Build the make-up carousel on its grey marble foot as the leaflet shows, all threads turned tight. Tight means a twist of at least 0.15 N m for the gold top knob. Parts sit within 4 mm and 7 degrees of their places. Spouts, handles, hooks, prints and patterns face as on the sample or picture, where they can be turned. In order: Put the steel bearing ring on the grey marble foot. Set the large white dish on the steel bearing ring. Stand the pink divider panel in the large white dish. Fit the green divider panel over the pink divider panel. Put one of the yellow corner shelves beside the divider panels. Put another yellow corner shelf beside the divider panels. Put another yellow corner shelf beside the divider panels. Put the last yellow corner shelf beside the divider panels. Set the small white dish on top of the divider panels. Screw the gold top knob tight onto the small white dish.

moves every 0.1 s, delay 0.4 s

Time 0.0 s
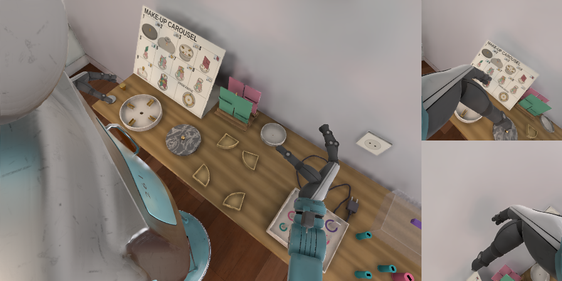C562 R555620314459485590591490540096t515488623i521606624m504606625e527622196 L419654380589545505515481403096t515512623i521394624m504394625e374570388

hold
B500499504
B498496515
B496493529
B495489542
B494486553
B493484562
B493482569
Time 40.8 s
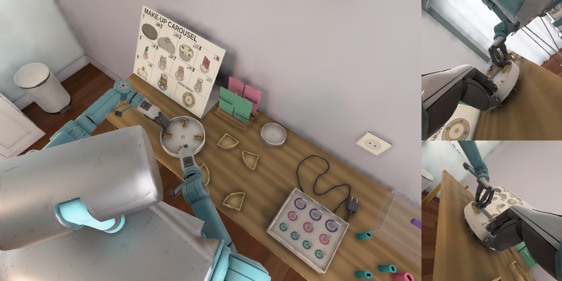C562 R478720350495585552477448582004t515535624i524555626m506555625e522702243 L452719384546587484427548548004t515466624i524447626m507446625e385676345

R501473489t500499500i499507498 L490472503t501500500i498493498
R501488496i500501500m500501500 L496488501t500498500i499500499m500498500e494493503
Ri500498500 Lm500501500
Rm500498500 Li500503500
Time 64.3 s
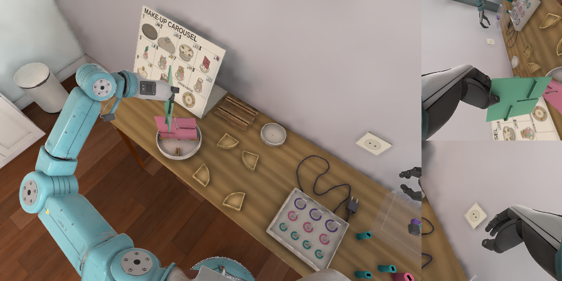C562 R655678308507586550512450586018t515530624i524563626m506563626e649647192 L469641365512577562401505512000t515461624i524446625m506446625e407639289

L499503498501500500500
L499504496502499500500
L499505495
L499505496501499501500
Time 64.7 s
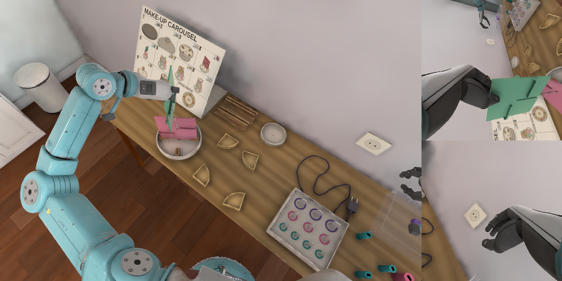C562 R655678309507586550512450586018t515530624i524563626m506563626e649648192 L469641365512577562401505512000t515461624i524446625m506446625e407639289

L500503498
hold
Lt499491497
hold
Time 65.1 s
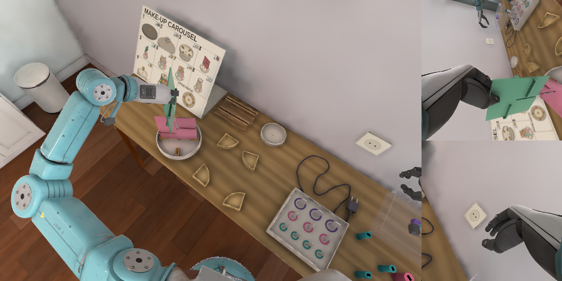C562 R655678308507586550512450586018t515530624i524563626m506563626e649648192 L468643363510576564401505511000t515461624i524446625m506446625e404637286

L500500499
L500502499501501499500
L500504499
L500507500
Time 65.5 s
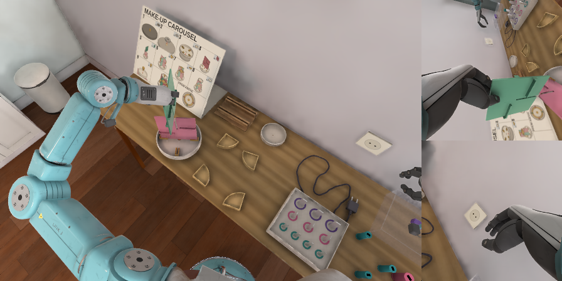C562 R655678309507586550512450586018t515530624i524563626m506563626e649648192 L468643363510576564401504510000t515461624i524446625m506446625e404637285

L500508500
hold
hold
hold
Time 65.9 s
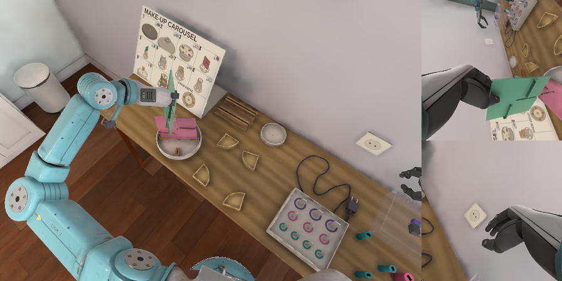C562 R655678308507586550512450586018t515530624i524563626m506563626e649648192 L468645363511576564401505511000t515461624i524446625m506446625e403636284

L500515500500500499500
L500529499501500499500e491493487
L500535499501500499500e493497489
L501533499e497508493
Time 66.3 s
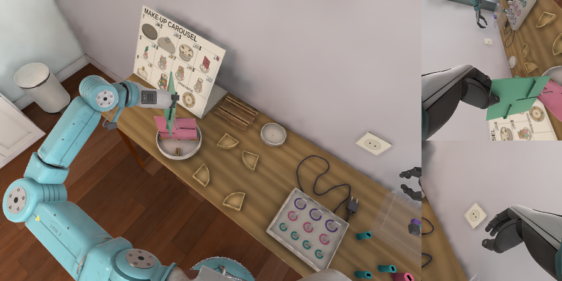C562 R655678308507586550512450586018t515530624i524563626m506563626e649648192 L468647363511576564401505511000t515461624i524446625m506446625e403636283

L501528500e499514495
L500520500e501512498
L500514500e500509497
L500511500e500506498
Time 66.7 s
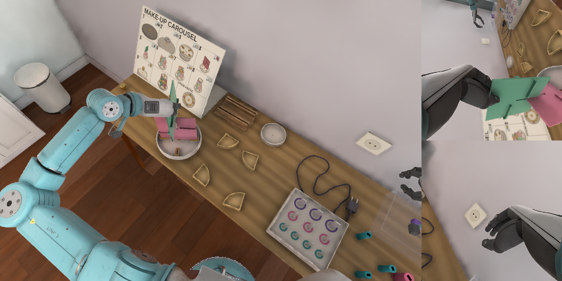C562 R655678308507586550512450586018t515530624i524563626m506563626e649648192 L469660363512575565401507511000t515461624i524446625m506446625e400636279

L500507500e500503499
hold
hold
hold
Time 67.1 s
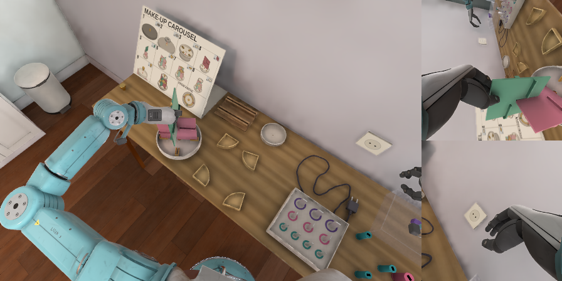C562 R655678308507586550512450586018t515530624i524563626m506563626e649648192 L469667363512575565401507511000t515461624i524446625m506446625e400641278

L500512500500500499500
L500524501
L499530501
L500528501500499500500
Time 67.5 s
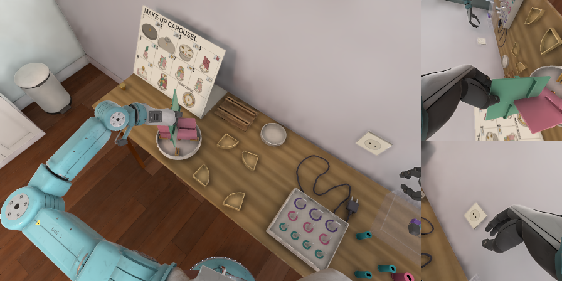C562 R655678308507586550512450586018t515530624i524563626m506563626e649648192 L469668363512575565401507511000t515461624i524446625m506446625e400641278

L500522500
L500515500
L500511500
L500509500
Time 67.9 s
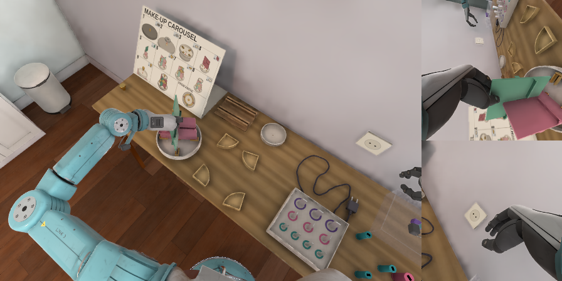C562 R655678309507587550512450586018t515530624i524563626m506563626e649648192 L468679363513575565401507511000t515461624i524446625m506446625e402648277

L500506499
hold
hold
hold
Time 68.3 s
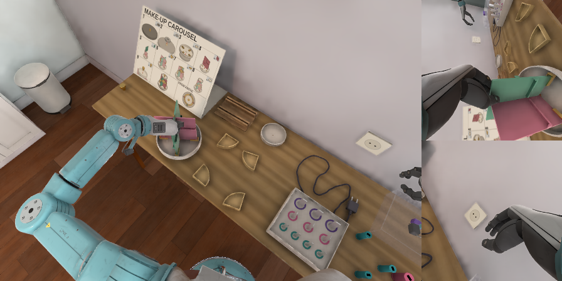C562 R655678309507586550512450586018t515530624i524563626m506563626e649648192 L468685363513575565401508511000t515461624i524446625m506446625e402651277

Lt499493498m500504498
L500500500500501500500t500498499i500501499m500501499
Lt500501500i500499500m500499500
L500499500500500500500t500501500i500498500m500498500
L500493500t500501500i500498500m500498500
L500486500t500502500i500497500m500497500
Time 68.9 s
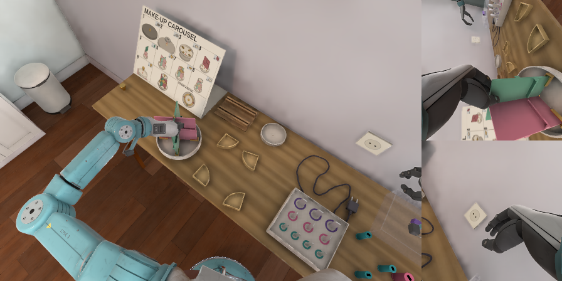C562 R655678308507586550512450586018t515530624i524563626m506563626e649648192 L468686363513575565401508511001t514461624i524446625m506446625e402651276

L500478500t500505500i500494500m500494500e496485502
L500475500t500506500i500493500m500494500
L500482500
Lt501502500
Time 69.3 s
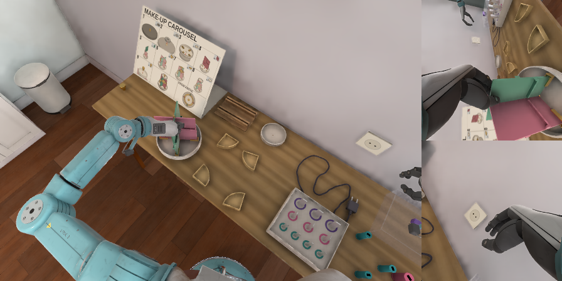C562 R655678309507586550512450586018t515530624i524563626m506563626e649648192 L468684363513575565401507511005t514463624i524444625m506443625e402650277

Lt501501500
hold
L504499500499499499500
L521493496495498498500
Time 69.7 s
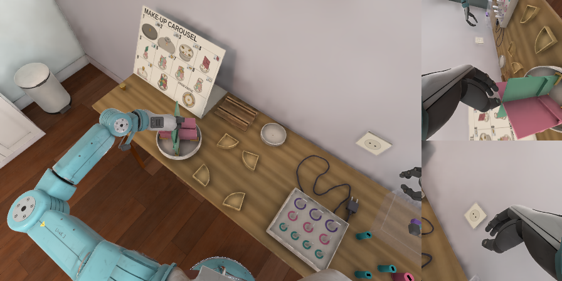C562 R655678308507586550512450586018t515530624i524563626m506563626e649648192 L468675363513575565401507511017t514469624i524437625m506437625e401645278

L539486491491497496500
L548483489489496495500
L551485488489496495500
L551488489489495494500
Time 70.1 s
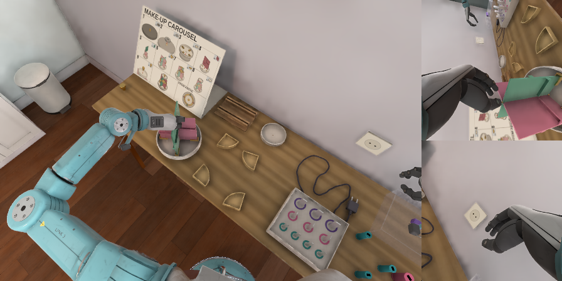C562 R655678308507586550512450586018t515530624i524563626m506563626e649648192 L470675363513576564401509510017t515469624i524437625m506437625e402645279

L551492489488495494500
L550500488488495493500
L549510489489494492500
L544523490489494491500
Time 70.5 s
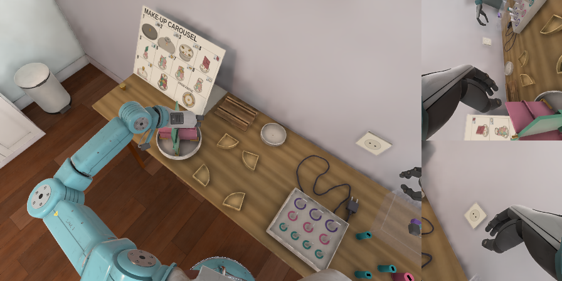C562 R655678308507587550512450586018t515530624i524563626m506563626e649648192 L490669358515584552401516502018t515469624i524437625m506437625e412651290

L538532491489494490500
L533539492490493491500
L530543493491493491500
L528545494491494491500
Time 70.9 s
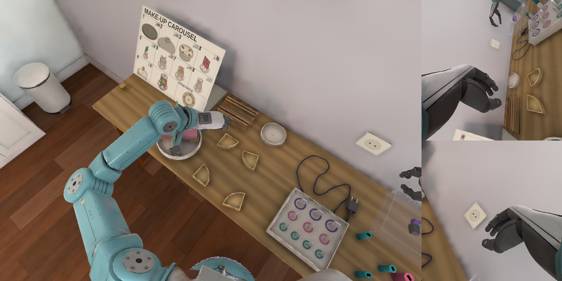C562 R655678308507587550512450586018t515530624i524563626m506563626e649648192 L512671353520590538404525491018t515469624i524437625m506437625e425661297

L527545494490494491500
L526546494491493491500
L525543494492493492500
L515527496495496495500
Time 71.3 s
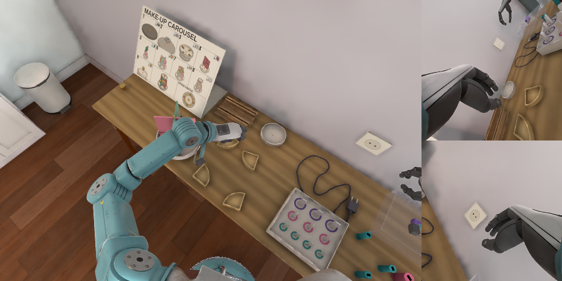C562 R655678308507587550512450586018t515530624i524563626m506563626e649648192 L526688349529592527410536477018t515469624i524437625m506437625e434673293

L505509499498499498500
hold
hold
L500500500
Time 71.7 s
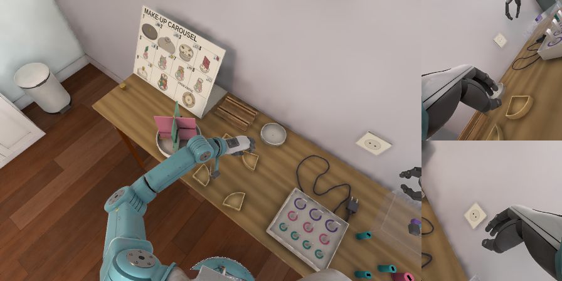C562 R655678308507587550512450586018t515530624i524563626m506563626e649648192 L537707346538591518417542464018t515469624i524437625m506437625e441682288

hold
L500507500
L500520500
L499530500500501500500
L499532499
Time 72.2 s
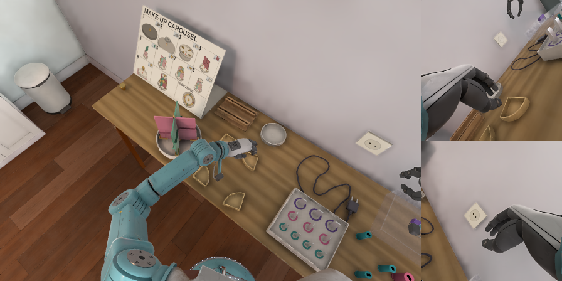C562 R655678308507586550512450586018t515530624i524563626m506563626e649648192 L538707346539590517417543463018t515469624i524437625m506437625e441682288

L500530499
L500526500
L499519501500500501500t500495500i499504500m500505500
L500509500
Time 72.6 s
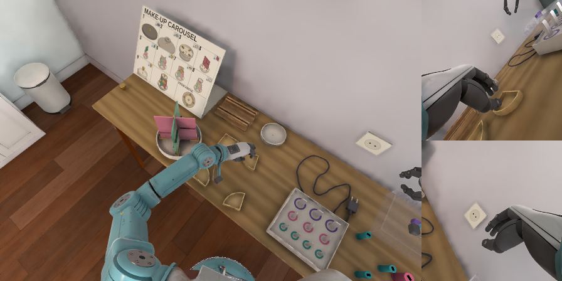C562 R655678308507587550512450586018t515530624i524563626m506563626e649648192 L538718346539590517417543464018t515469624i524437625m506437625e442684286

L500502500500501500500t500495500i500504500
Lt500496500i500504500m500505500
L500500500501501500500t500496500i500504500m500505500
Lt500496500i500504500m500505500
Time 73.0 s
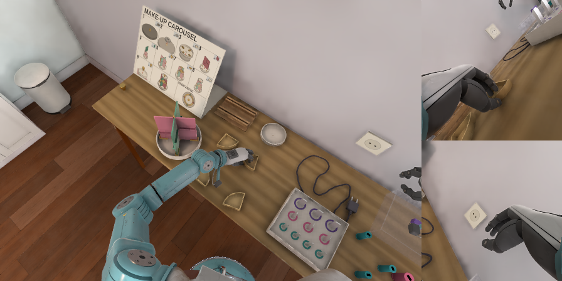C562 R655678308507586550512450586018t515530624i524563626m506563626e649648192 L537726346539591517417542464011t515466624i524439625m506440625e444685285

L500499500500500500500t500501500i500505500m501500500
L500499500499499500500t500498499i500501499m500501499
L500494500t500494498i499502499m500503498
L500483500500499500500t501489497i499501499m499505498
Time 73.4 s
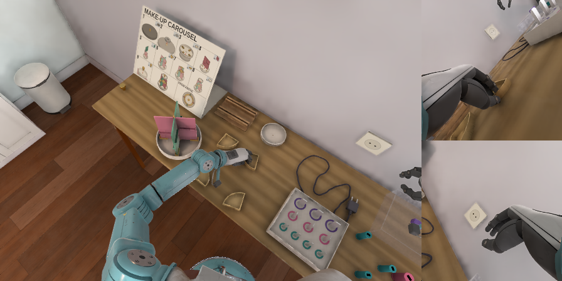C562 R655678308507586550512450586018t515530624i524563626m506563626e649648192 L538726346539590517416543465003t515462625i524443625m506445626e444685286

L500480501t501489497i499503499
L500489500i499504498m500504498
Li499505498m500505498
hold
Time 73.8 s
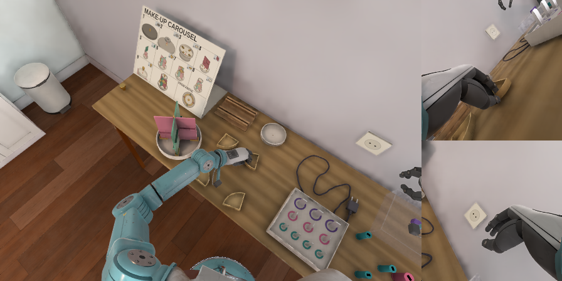C562 R655678309507586550512450586018t515530624i524563626m506563626e649648192 L538723346539591517417542464001t515461624i524444625m506446625e443685286

hold
L488482497501499501500
L476464493503497501500
L470455491504496502500e470491491
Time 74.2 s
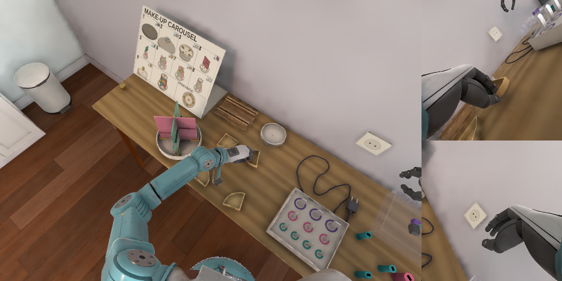C562 R655678309507586550512450586018t515530624i524563626m506563626e649648192 L538720346539591517417542464000t516460624i523445625m506446625e443684286

L470456492503496502500
L471457493503496502500
L471457492503496502500
L471457491503497502500
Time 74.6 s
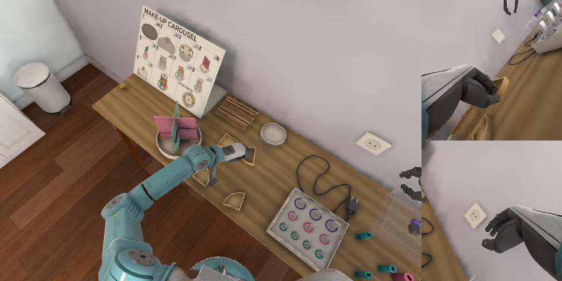C562 R655678308507586550512450586018t515530624i524563626m506563626e649648192 L529708344536591522417542462000t516461624i523445625m506447625e434682284

L471457492503497502500
L471457493503496502500
L469458493503496502500
L465461494503496502500e470466490
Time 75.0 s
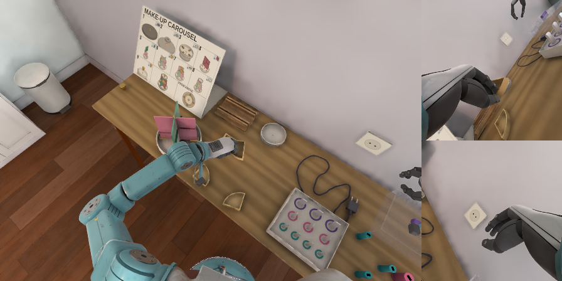C562 R655678308507586550512450586018t515530624i524563626m506563626e649648192 L516689340532590528418542460000t516461624i523445625m506447625e422674282

L462466495503496502500e469465484
L459471497503496503500e472473477
L456477499503496504500e482491473
L451484502503496504500e492511470
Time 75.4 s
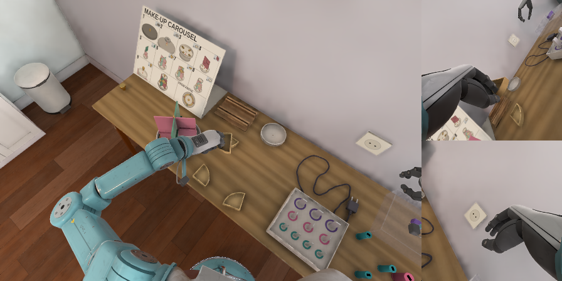C562 R655678309507586550512450586018t515530624i524563626m506563626e649648192 L503671338528590534420541457000t516461624i523445625m506447625e409661280

L448491504502496503500
L448498506501496503500
L449503509500497504500
L453508513497497503500
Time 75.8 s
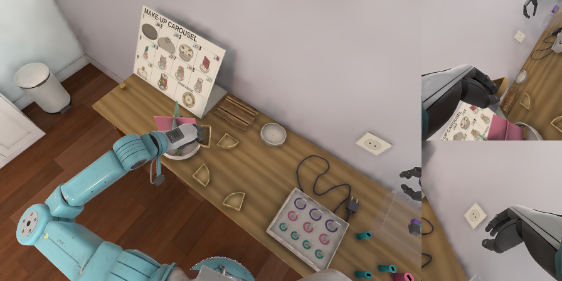C562 R655678308507586550512450586018t515530624i524563626m506563626e649647192 L484661337522589540420540454000t516461624i523445625m506447625e401656269

L458514518494497502500
L468521523491498501500i500503499
L479527527488500500500
L489531529487501500500
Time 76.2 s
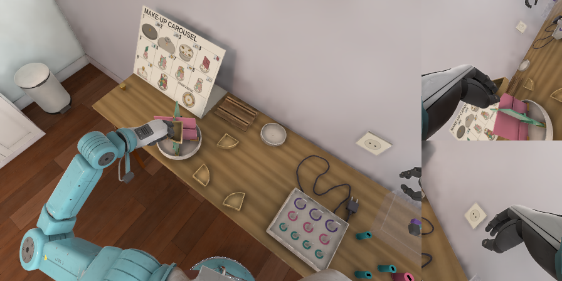C562 R655678308507586550512450586018t515530624i524563626m506563626e649648192 L463661341516590540421536451000t516461624i523445625m506447625e401662260

L495535526488501499500
L497538518491500499500
L498541510495500500500
L499542504e504510499
